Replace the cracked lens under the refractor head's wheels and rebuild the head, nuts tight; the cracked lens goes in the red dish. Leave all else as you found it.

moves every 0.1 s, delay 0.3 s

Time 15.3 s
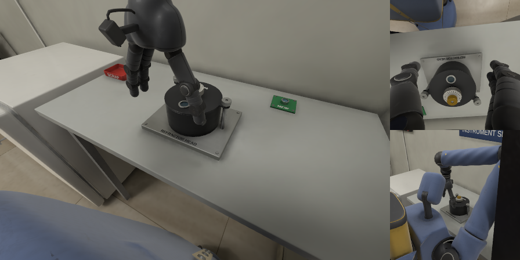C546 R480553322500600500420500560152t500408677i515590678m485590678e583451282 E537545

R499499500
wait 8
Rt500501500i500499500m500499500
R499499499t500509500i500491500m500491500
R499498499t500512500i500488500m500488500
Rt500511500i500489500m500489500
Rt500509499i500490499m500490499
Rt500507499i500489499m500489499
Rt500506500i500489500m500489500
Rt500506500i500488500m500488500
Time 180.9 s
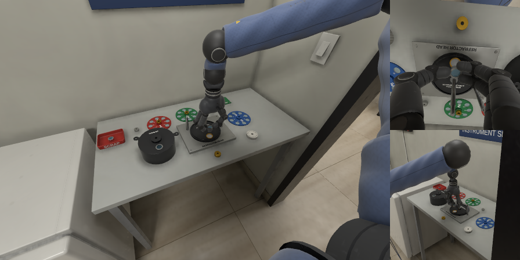C543 R514630385501600500408500461013t500480658i515512659m485519660e609505361 E487543

R499500499
hold
hold
hold
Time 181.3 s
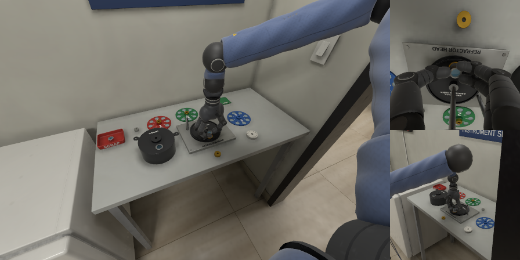C543 R514636385500600500408500461013t500480658i515512659m485519660e609507362 E487543

R500501498
R501504498
R501506499
R500505499
R499502499
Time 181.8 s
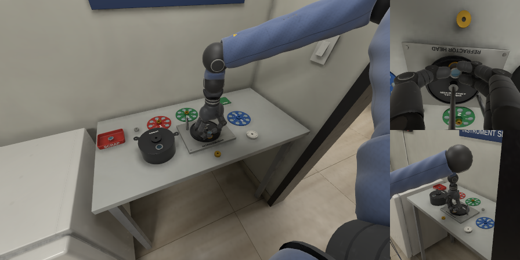C543 R514637385500600500408500461013t500480658i515512659m485519660e610507363 E487543

hold
hold
Rt500502499i500499500m500496498
Rt500500499i500499500m500499500
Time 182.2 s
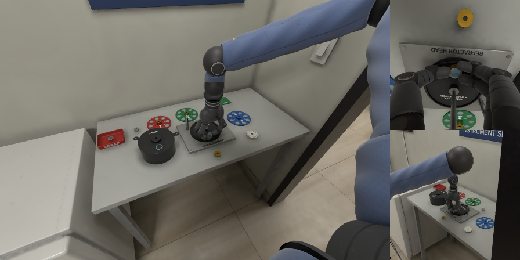C543 R514638385500600500408500461013t500480658i515512659m485519660e609508363 E487543

Rt500498500i500502500m500502500
Rt500497500i500503500m500503500
Rt500496500i500505500m500505500
hold
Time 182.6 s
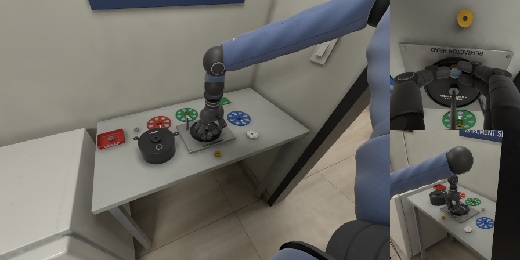C543 R514638385500600500408500461015t500479658i515513659m485519660e610508363 E487543

Rt500499500i500504500m500504500
Ri500503500
Rm500503501
Rm500499500
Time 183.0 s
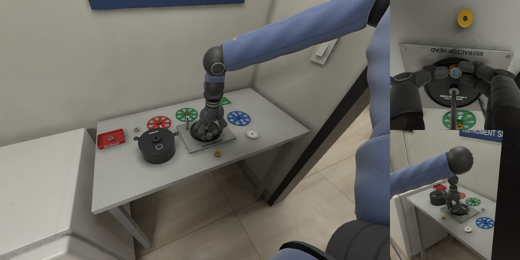C543 R514638385500600500408500461023t500475658i515517659m485524660e610508363 E487543

Rm500498500
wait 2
R499487499500499500500t500494500i500512501m500505500
R499474499500498500500t500495500i500514501m500505500
R499461499500496500500i500509501m500504500e506480488
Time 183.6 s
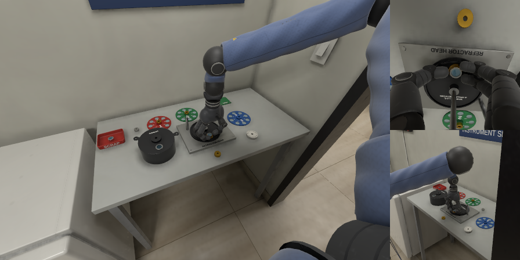C543 R514638385500600500408500461023t500476658i515518659m485523660e609508363 E487543

R498452499500494500500i500502500e504474485
R494447501500493500500i500498500e500473485
R489448503500493500500e494474488
R480454509500493499500e483476495
